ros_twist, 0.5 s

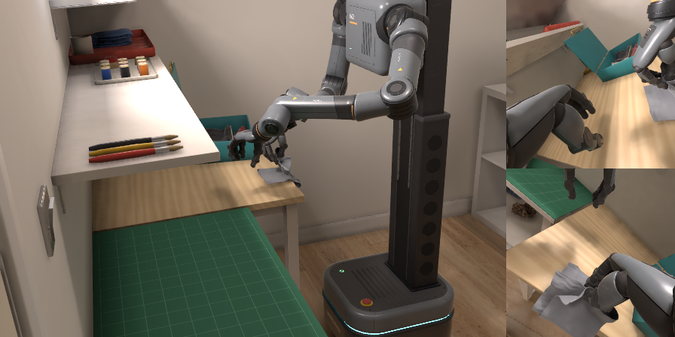R 438 -10 846, -14 -2 -99, 99 0 -14, 0, tips 16 41 122, 24 54 125, 6 53 124, -13 48 121. L 582 125 918, 12 -22 -97, -48 84 -26, 40, tips 17 -18 124, 26 -75 125, 6 -75 124, -15 -76 121. Base. Camera 979 1785 1581, -22 -90 -38, -96 27 -6

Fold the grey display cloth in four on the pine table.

right_twist: {linear: {x: 0.052, y: 0.001, z: -0.029}, angular: {x: 0.01, y: 0.23, z: 0.00}}
right_gripper: {position: 0.000}
right_thumb: {thumb_x: 0.000, thumb_y: 0.000, thumb_z: 0.000}
right_index: {index_x: 0.000, index_y: 0.000, index_z: 0.000}
right_middle: {middle_x: 0.000, middle_y: 0.000, middle_z: 0.000}
right_ring: {ring_x: 0.000, ring_y: 0.000, ring_z: 0.000}
left_twist: {linear: {x: 0.000, y: 0.000, z: 0.000}, angular: {x: 0.00, y: 0.00, z: 0.00}}
left_gripper: {position: 0.040}
left_thumb: {thumb_x: 0.000, thumb_y: 0.000, thumb_z: 0.000}
left_index: {index_x: 0.000, index_y: 0.000, index_z: 0.000}
left_middle: {middle_x: 0.000, middle_y: 0.000, middle_z: 0.000}
left_ring: {ring_x: 0.000, ring_y: 0.000, ring_z: 0.000}
cmd_vel: {linear: {x: 0.000, y: 0.000}, angular: {z: 0.000}}
